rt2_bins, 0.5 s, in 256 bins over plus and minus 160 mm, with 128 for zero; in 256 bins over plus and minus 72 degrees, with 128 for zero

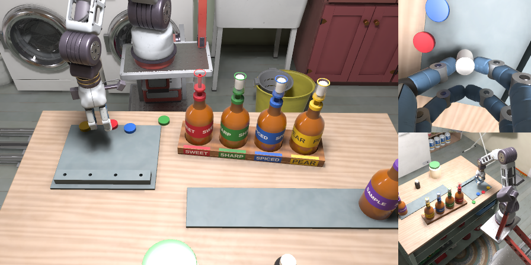R 717 -149 105, 0 0 -100, 98 20 0, 16, tips 19 -15 146, 18 17 146, -18 6 143, -18 -6 142. Base. Camera 1485 74 862, -68 6 -73, 8 100 1

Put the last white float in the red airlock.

0 129 188 202 128 128 128 253 128 128 128 128 128 128 128 128 128 128 128 128 128 128 128
